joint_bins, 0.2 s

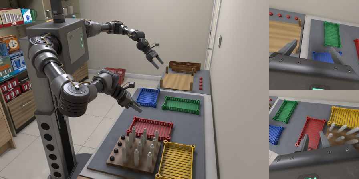R joints 69 48 -87 129 -52 -55 -53, 521 -195 207, 67 24 -70, 33 -94 0, 38. L joints 77 68 -89 107 -36 -22 -79, 614 400 244, 68 -18 -71, -26 -97 0, 110. Torso joints 882. Base. Camera 636 -1120 781, -13 89 -45, 99 14 -1

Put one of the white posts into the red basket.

96 146 133 126 177 119 79 90 128 128 128 128 128 128 128 255 128 128 128 128
